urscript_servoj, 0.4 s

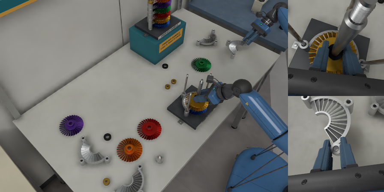R joints 54 20 76 45 -106 83, 461 -477 82, 43 56 -71, 80 -60 0, 20. L joints -27 1 104 -17 -63 -156, 556 37 95, 70 -6 -71, -8 -100 0, 30. Torso joints 705. Base. Camera 425 783 1004, 30 -54 -78, -88 -48 -1
servoj([0.9350, 0.3537, 1.3316, 0.7813, -1.8526, 1.4441]) # right
rq_move(201) # right
servoj([-0.4770, 0.0136, 1.8191, -0.3049, -1.1065, -2.7150]) # left
rq_move(173) # left
set_torso([0.705])
set_base([0.000, 0.000, 0.0000])

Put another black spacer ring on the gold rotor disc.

servoj([0.9359, 0.3547, 1.3287, 0.7841, -1.8521, 1.4428]) # right
rq_move(255) # right
servoj([-0.4773, 0.0143, 1.8136, -0.3049, -1.1029, -2.7137]) # left
rq_move(121) # left
set_base([0.000, 0.000, 0.0002])
